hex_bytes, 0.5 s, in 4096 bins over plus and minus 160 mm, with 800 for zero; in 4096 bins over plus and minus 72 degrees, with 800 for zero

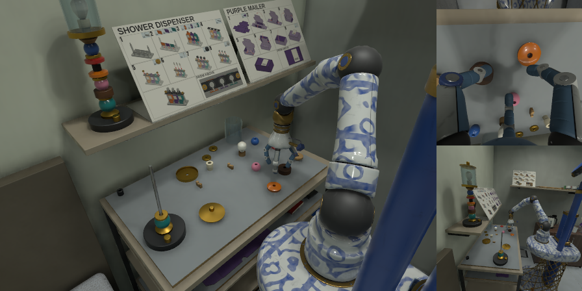R 200 657 863, -5 99 -11, -99 -6 -16, 68, tips 0 -42 145, 36 21 144, -37 21 144. Base. Camera 734, -3 54 84, 100 5 0

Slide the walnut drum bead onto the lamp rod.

6C261488D7D384A810864800800800800800800800800800800800800
